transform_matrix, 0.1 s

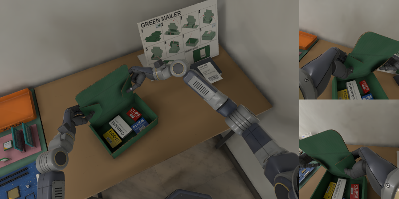R 685 -54 178, -6 84 -53, 100 8 0, 15, tips 14 31 124, 24 61 125, 6 61 125, -10 41 62, -21 39 56. L 670 118 179, 12 -84 -53, -99 -15 0, 7, tips 16 -37 122, 21 -59 125, 4 -60 124, -12 -63 120, -28 -67 109. Base. Camera 268 109 883, 39 -26 -88, -56 -83 -1
right matrix: -0.039 0.997 -0.064 0.685 0.530 0.076 0.845 -0.054 0.847 -0.001 -0.531 0.178; gripper: 0.015; thumb: 0.014 0.031 0.124; index: 0.024 0.061 0.125; middle: 0.006 0.061 0.125; ring: -0.010 0.041 0.062; little: -0.021 0.039 0.056
left matrix: 0.079 -0.989 0.124 0.670 -0.525 -0.147 -0.838 0.118 0.847 0.001 -0.531 0.179; gripper: 0.007; thumb: 0.016 -0.037 0.122; index: 0.021 -0.059 0.125; middle: 0.004 -0.060 0.124; ring: -0.012 -0.063 0.120; little: -0.028 -0.067 0.109
base: 0.000 0.000 0.000

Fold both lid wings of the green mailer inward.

right matrix: -0.039 0.997 -0.064 0.686 0.530 0.075 0.845 -0.053 0.847 -0.001 -0.531 0.178; gripper: 0.014; thumb: 0.015 0.032 0.124; ring: -0.010 0.041 0.064; little: -0.021 0.040 0.058
left matrix: 0.078 -0.989 0.125 0.666 -0.524 -0.148 -0.839 0.126 0.848 0.000 -0.530 0.179; gripper: 0.013; thumb: 0.016 -0.036 0.121; index: 0.021 -0.063 0.125; middle: 0.004 -0.065 0.124; ring: -0.012 -0.068 0.120; little: -0.028 -0.072 0.109
